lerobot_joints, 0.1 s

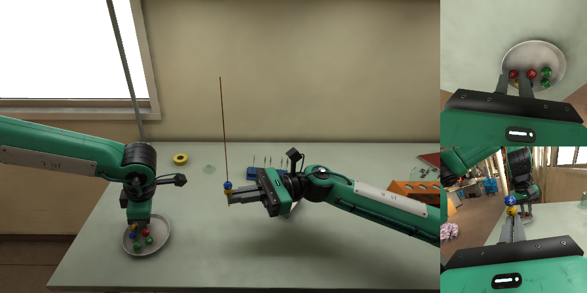R joints 62 50 -74 115 -25 39 -86, 472 -25 129, -18 98 -4, 98 18 4, 4. L joints 117 39 -126 123 -88 73 -2, 484 208 22, 7 18 -98, -98 -17 -10, 19. Torso joints 512. Base. Head 1 35. Camera 143 1 500, 82 1 -57, 1 -100 0
{"right_j1.pos": 62.3, "right_j2.pos": 50.2, "right_j3.pos": -73.5, "right_j4.pos": 114.6, "right_j5.pos": -24.6, "right_j6.pos": 38.9, "right_j7.pos": -85.6, "right_grip.pos": 4, "left_j1.pos": 117.1, "left_j2.pos": 39.0, "left_j3.pos": -126.0, "left_j4.pos": 122.9, "left_j5.pos": -88.0, "left_j6.pos": 73.2, "left_j7.pos": -2.2, "left_grip.pos": 17, "t1.pos": 511.5, "forward.pos": 0.0, "left.pos": 0.0, "turn_left.pos": 0.0, "pan.pos": 0.5, "tilt.pos": 34.6}

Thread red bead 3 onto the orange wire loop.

{"right_j1.pos": 62.3, "right_j2.pos": 50.2, "right_j3.pos": -73.5, "right_j4.pos": 114.7, "right_j5.pos": -24.6, "right_j6.pos": 38.9, "right_j7.pos": -85.6, "right_grip.pos": 0, "left_j1.pos": 117.6, "left_j2.pos": 39.1, "left_j3.pos": -125.6, "left_j4.pos": 122.9, "left_j5.pos": -87.3, "left_j6.pos": 73.6, "left_j7.pos": -2.3, "left_grip.pos": 15, "t1.pos": 511.6, "forward.pos": 0.0, "left.pos": 0.2, "turn_left.pos": 0.0, "pan.pos": 0.7, "tilt.pos": 34.7}
